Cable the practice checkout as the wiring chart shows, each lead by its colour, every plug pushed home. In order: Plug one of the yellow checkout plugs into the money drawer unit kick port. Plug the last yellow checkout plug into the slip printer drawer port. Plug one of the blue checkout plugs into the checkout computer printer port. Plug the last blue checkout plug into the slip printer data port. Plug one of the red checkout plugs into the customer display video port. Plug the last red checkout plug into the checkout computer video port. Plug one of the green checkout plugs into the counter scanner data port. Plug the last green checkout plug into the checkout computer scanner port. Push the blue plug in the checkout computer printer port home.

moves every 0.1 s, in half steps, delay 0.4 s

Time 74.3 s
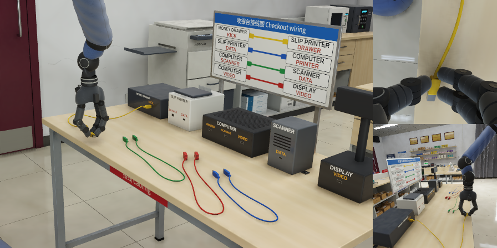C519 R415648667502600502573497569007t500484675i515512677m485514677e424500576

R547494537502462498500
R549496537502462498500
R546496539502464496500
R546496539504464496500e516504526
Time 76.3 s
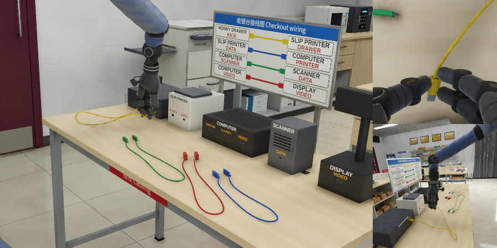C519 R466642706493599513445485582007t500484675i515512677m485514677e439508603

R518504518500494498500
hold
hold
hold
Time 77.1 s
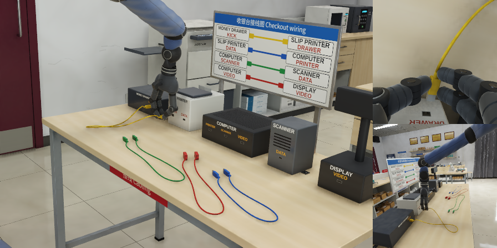C519 R479646716488598513426483565007t500484675i515512677m485514677e444512618

R511498513493498493500
R507496509
R506496505
R504496502
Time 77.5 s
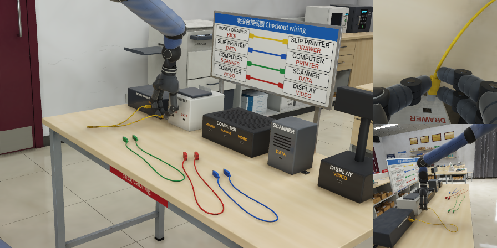C519 R480646718490599511425486564007t500484675i515512677m485514677e444512621

R504496504
R503496506
R503498506
R502498504
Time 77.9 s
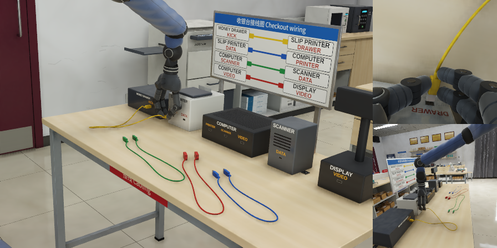C519 R483646720493599508424490564007t500484675i515512677m485514677e445513625

R502496504
hold
R502496502
hold
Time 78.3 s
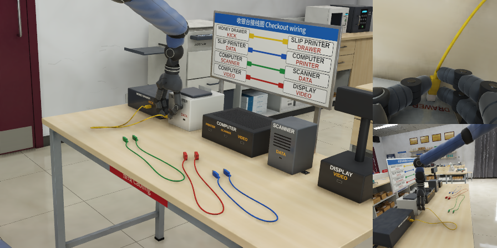C519 R484646721493599508424490564007t500484675i515512677m485514677e446513626

hold
R504496504
R505496507
hold
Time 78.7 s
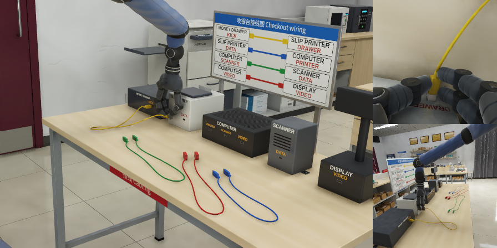C519 R484646721493599508424490564007t500484675i515512677m485514677e446513627

R505496507
hold
hold
R504496504502504500500
R500496502504506500500
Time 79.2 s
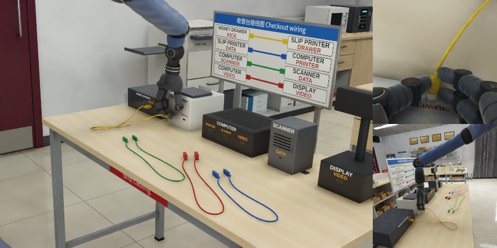C519 R484646721493599507424489564007t500484675i515513677m485515677e446513627

R498496498504506502500
R496496496504506502500
hold
hold
R498496500
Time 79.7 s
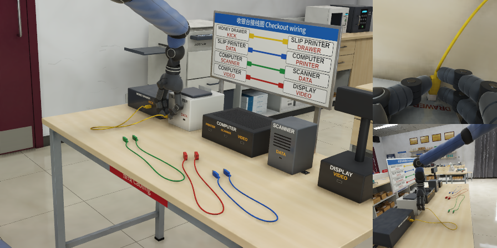C519 R484647721492599509425488565007t500484675i515512677m485515677e446513627

R500496502
R502496502
R504496504
R506496505
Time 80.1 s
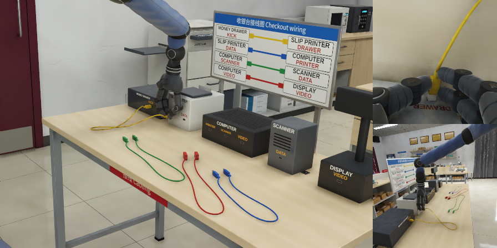C519 R484646721491599510427486567007t500484675i515512677m485515677e445513625

R507496507
hold
hold
R504496502504504502500
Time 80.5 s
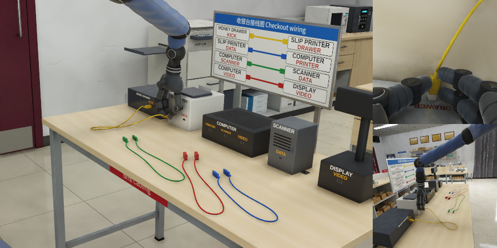C519 R484646721491599510427486567007t500485675i515512677m485515677e445514626

R502496500508506505500
R500496496509506507500
R498496496509504507500e499498492
R498496496506504505500
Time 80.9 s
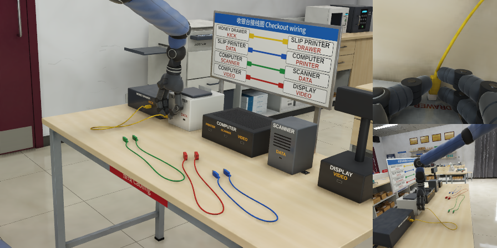C519 R484646721490599510427486567007t500485675i515513677m485515678e446514626

R498496498
R500496500
R502496502
R504496502
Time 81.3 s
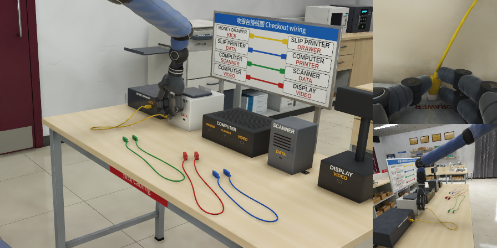C519 R484647721486598516430479568007t500485675i515512677m485515678e445514624

R504498502
R506498505
R506496505
R506496503
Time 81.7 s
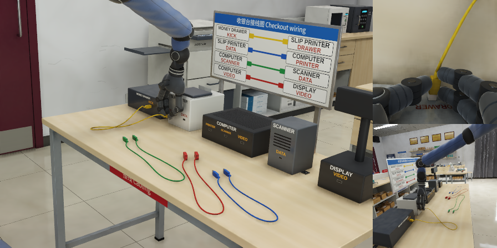C519 R484646721485597517431477568007t500485675i515512677m485515678e445513623

hold
hold
R500496500t500516493
R498496498t500511495i500492496m500490496
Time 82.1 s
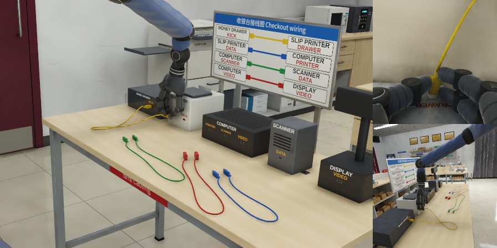C519 R485646721485597517431477568007t500485675i515512677m485515678e445514624

Rt500501499i500501499m500498499
Rt500495501i500507501m500504501
Rt500494501i500507501m500505500
Rt500494501i500507501m500504500
Rt500497501
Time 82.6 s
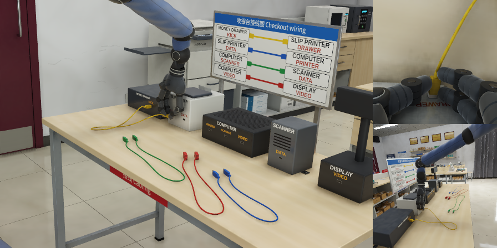C519 R485646721485597517431477568007t500485675i515513677m485515678e445513624

Ri500501500m500501500
R496498500500500498500
R490500499493500489500i500499500m500499500
R482500498486500479500
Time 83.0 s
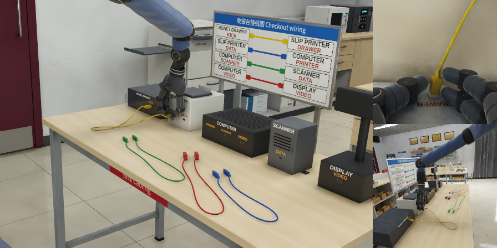C519 R485646721485597517431478569019t500479676i515520678m485520678e445513624

R478500500485500472500
R480500498484500474500
R486500499489500485500
R494498501
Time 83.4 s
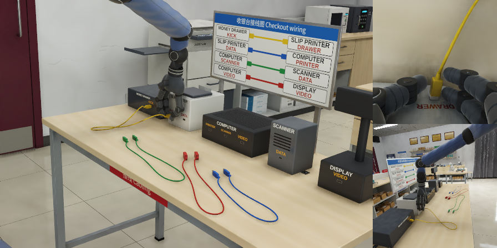C519 R485647721490599514430483569020t500478677i515521678m485520678e445513623

hold
hold
Rt500505500i500496500m500496500
Rt500506500i500495500m500495500
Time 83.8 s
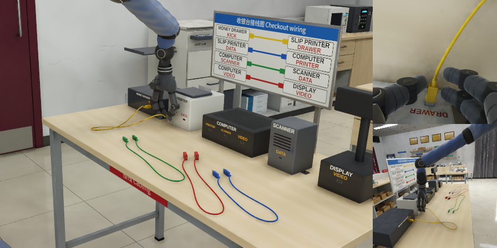C519 R482648720505600505429500570020t500478677i515520678m485520678e445513624

Rt500506500i500495500
Rt500506500i500495500m500495500
Rt500501500i500495500m500500499
Rt500500499i500495500m500500499
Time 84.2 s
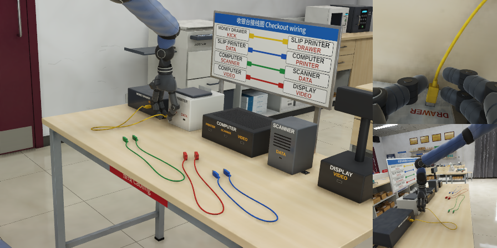C519 R482648720504600505429500570016t500480677i515519678m485518678e445513624

R496496500500500498500i500494500
Ri500494500
Ri500494499m500501500
R498496500i500493499
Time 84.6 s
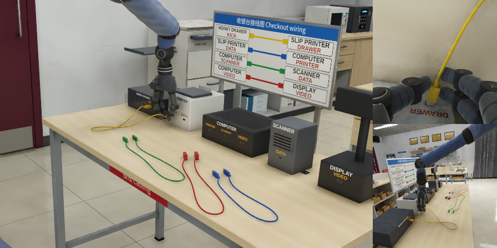C519 R482648721504600505429500570009t500484678i515513678m485517678e445513624

Rt500504499i500496499m500499500
Rt500509497i500493497m500495499
Rt500514494i500490495m500491497
Rt500516493i500488494m500490496
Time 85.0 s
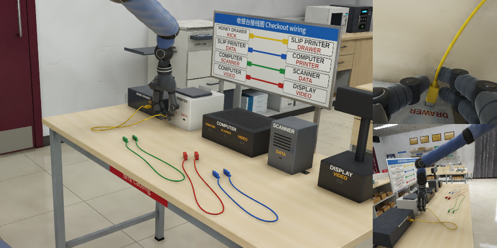C519 R482648720505600505429500570009t500482677i515509679m485517678e445513624

hold
Ri500489495m500491497
Rt500513495i500490496m500492497
hold
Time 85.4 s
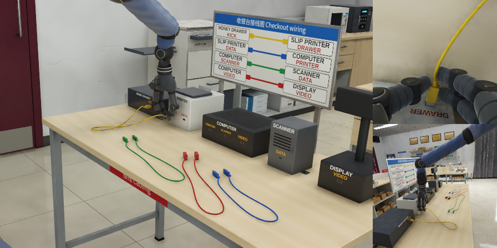C519 R482648720505600505429500570005t500484676i515507678m485515677e445513624

hold
R500496502
R504496504
R505496507t500514494i500489495m500491497
R507496509t500516493i500488494m500489496
R507496511t500518492i500486494m500488496
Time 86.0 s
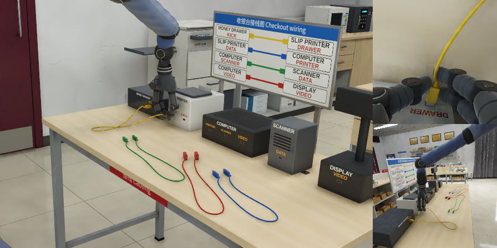C519 R482648720505600505429500570003t500485676i515506678m485515677e445513624

R509496511i500486493m500487495
R511496511
R511494513
hold
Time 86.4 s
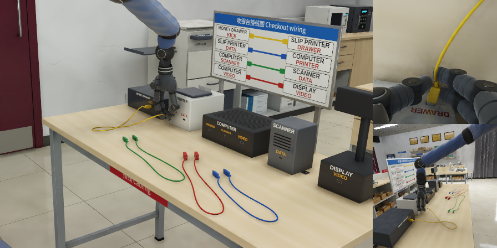C519 R483648721505600505429500570003t500485676i515506678m485515677e445513625

hold
R503496508
R501496506
R498496504
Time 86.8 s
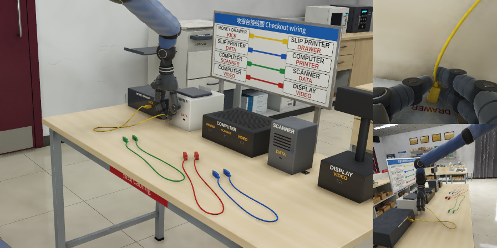C519 R484648721504600505428500570003t500486676i515506677m485515677e446514626

R496496502
R494496501
R492496499
hold
hold
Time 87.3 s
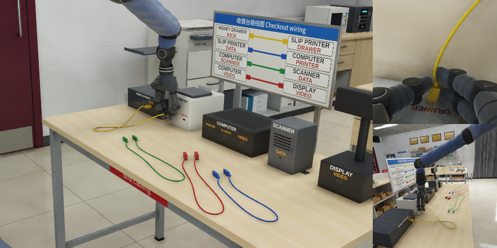C519 R484648721505600505429500570003t500486676i515506677m485515677e445514626

R496496502i500487494
R498496504t500512494i500493496m500491497
Rt500501498i500505499m500499499
R496494502t500494500i500514501m500504501
R492478497t500493501i500515501m500505501
